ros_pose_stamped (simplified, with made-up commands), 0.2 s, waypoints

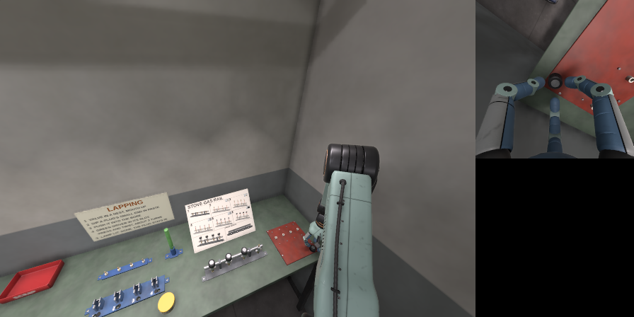R 159 -442 48, 0 0 -100, 98 -22 0, 38, tips 0 -27 147, 23 13 147, -23 14 147. Base. Camera 41 152 800, 67 -56 -49, -64 -77 0
pose: {position: {x: 0.1587, y: -0.4417, z: 0.0477}, orientation: {x: 0.780, y: 0.626, z: 0.000, w: 0.000}}
gripper: {position: 0.0376}
thumb: {thumb_x: 0.0000, thumb_y: -0.0268, thumb_z: 0.1469}
index: {index_x: 0.0233, index_y: 0.0134, index_z: 0.1466}
middle: {middle_x: -0.0230, middle_y: 0.0136, middle_z: 0.1467}
base: {forward: 0.0000, left: 0.0000, turn_left: 0.000}

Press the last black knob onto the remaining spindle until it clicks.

pose: {position: {x: 0.1587, y: -0.4417, z: 0.0317}, orientation: {x: 0.780, y: 0.626, z: 0.000, w: 0.000}}
gripper: {position: 0.0375}
index: {index_x: 0.0233, index_y: 0.0132, index_z: 0.1467}
middle: {middle_x: -0.0230, middle_y: 0.0135, middle_z: 0.1468}
